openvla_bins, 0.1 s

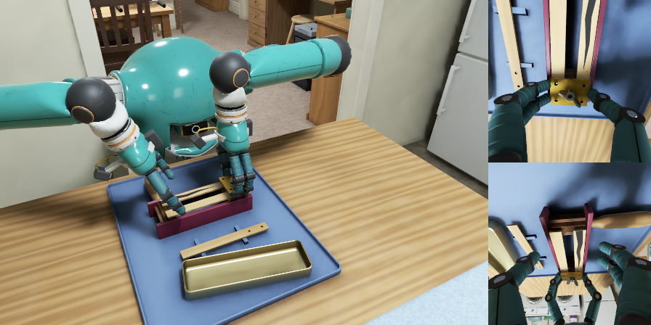R -143 56 723, 39 64 65, -42 -51 75, 89, tips 0 -55 146, 12 52 147, -12 52 147. L -23 38 779, 1 83 55, -43 -49 76, 53, tips 0 35 145, 12 -35 147, -12 -35 146. Base. Camera 531, -1 -83 -56

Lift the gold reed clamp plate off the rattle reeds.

127 127 127 128 128 128 185 128 126 128 128 130 127 128 131 128 128 126 127 128 128 128 78 128 128 128 128 128 128 128 128 128 128 128 128
